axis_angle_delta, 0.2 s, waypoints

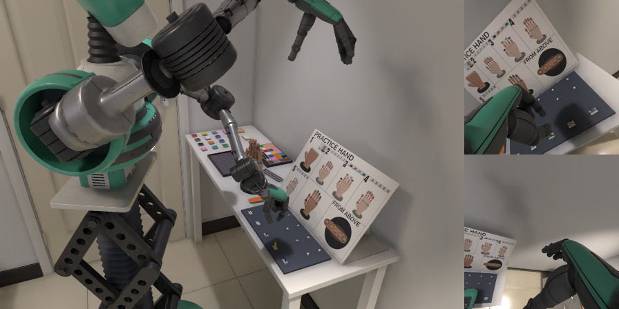R 492 13 630, 0 0 -100, 100 0 0, 96, tips 15 -12 123, 21 106 124, 4 106 125, -13 107 122, -28 104 102. L 434 87 111, 1 0 -100, -91 -42 -1, 6, tips 15 -32 124, 15 -62 125, 7 -44 74, -10 -40 66, -21 -39 59. Base. Camera 336 -772 792, -4 88 -47, 100 5 1

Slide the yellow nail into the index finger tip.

right position: 0.0 0.0 0.0
left position: 0.4 -1.9 -4.2; rotation: -0.41 0.58 -0.70 0.7; gripper: 0.5; thumb: 0.0 0.0 0.0; index: 0.0 0.0 0.0; middle: 0.0 0.1 -0.1; ring: 0.0 0.0 0.0; little: 0.0 0.0 -0.1
base: 0.0 0.0 0.0
